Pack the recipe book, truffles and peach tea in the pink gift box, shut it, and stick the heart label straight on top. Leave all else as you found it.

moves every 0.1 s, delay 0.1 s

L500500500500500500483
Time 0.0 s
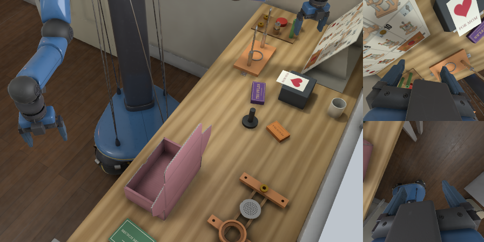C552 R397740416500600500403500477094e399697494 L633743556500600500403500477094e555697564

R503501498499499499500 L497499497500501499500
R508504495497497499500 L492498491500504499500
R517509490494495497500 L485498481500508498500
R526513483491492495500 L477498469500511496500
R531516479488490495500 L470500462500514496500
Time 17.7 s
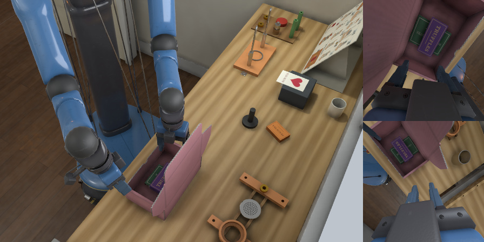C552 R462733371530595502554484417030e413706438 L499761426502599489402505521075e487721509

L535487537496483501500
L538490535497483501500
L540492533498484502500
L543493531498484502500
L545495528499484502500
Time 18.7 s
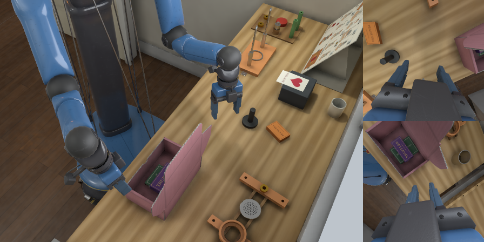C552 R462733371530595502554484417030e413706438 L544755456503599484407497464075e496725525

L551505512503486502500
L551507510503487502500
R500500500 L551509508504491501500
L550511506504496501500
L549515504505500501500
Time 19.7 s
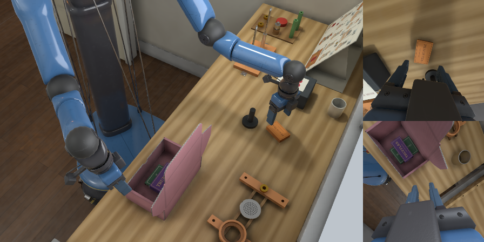C552 R462733371530595502554484417030e413706438 L594770462500600499416499446075e528708511

L501508499
hold
hold
hold
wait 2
L501505498
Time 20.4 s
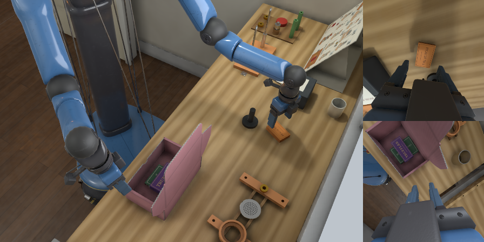C552 R462733371530595502554484417030e413706438 L595774462500600500415500447075e530706509

L502512495
L503518493500501500500
L503522494
L502522497
L501518499
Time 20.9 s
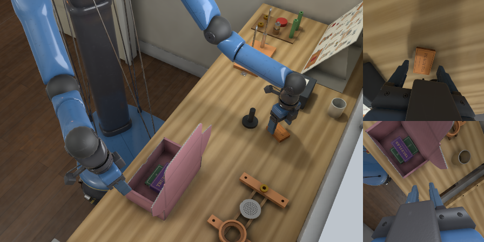C552 R462733371530595502554484417030e413706438 L596781460500600500415500447075e534702506

L500514500
L500510500
L500506500
hold
hold
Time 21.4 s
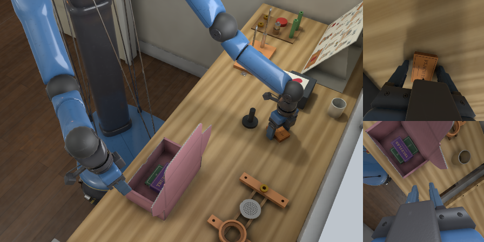C552 R462733371530595502554484417030e413706438 L596789459500600500415500447075e538697503

L499500501500500500476
hold
hold
hold
hold
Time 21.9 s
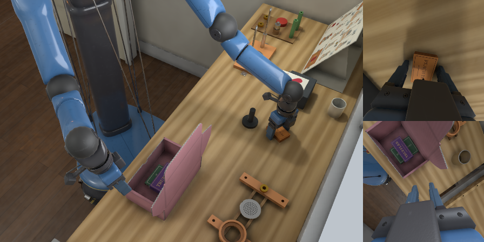C552 R462733371530595502554484417030e413706438 L596789460500600500415500447070e537697503

hold
L500498500
L500492500
L500485500
L499476499497503499500
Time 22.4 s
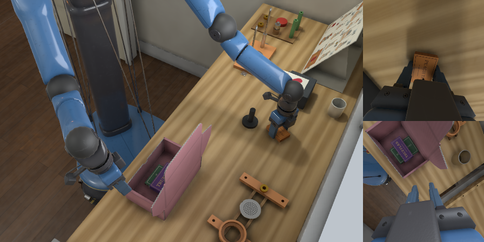C552 R462733371530595502554484417030e413706438 L596787459500600500415500447052e535700504

L497469499495507498500
L493463499493509497500
L488457499492511497500
L481455499492512497500
L474456498493512496500
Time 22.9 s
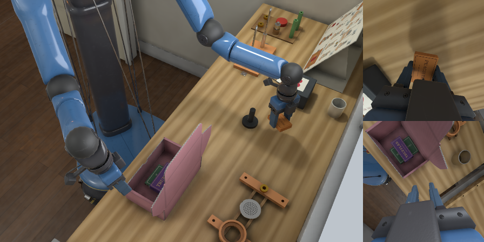C552 R462733371530595502554484417030e413706438 L593769459504599490409499459052e526710512

L467461498493512495500
L462466498493512496500
L458471497494512496500
L455476495495512496500
L452481494496512496500
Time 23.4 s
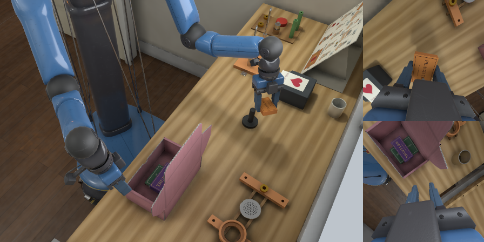C552 R462733371530595502554484417030e413706438 L575749458509596475402504480052e512720520

L450486493497511496500
L449491492498511496500
L449496491499511496500
L450501490500510497500
L450504488501510498500
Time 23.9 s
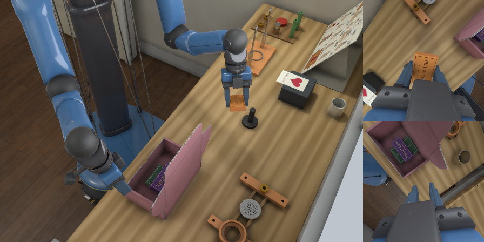C552 R462733371530595502554484417030e413706438 L547742454511594468401512501052e497726527

L451508486502510498500
L453511484503510498500
L454514481504510498500
L456517479504509499500
L458519477505509500500
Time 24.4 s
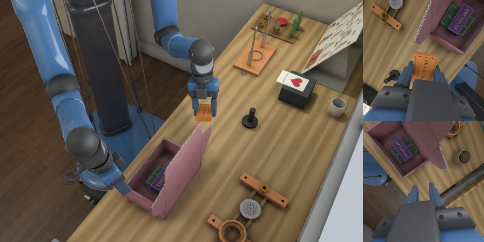C552 R462733371530595502554484417030e413706438 L518748445510595472404516522052e487727529

L461519475506509500500
L464520471507509500500
L467520468508509501500
L470518465508509501500
L473516462508509502500
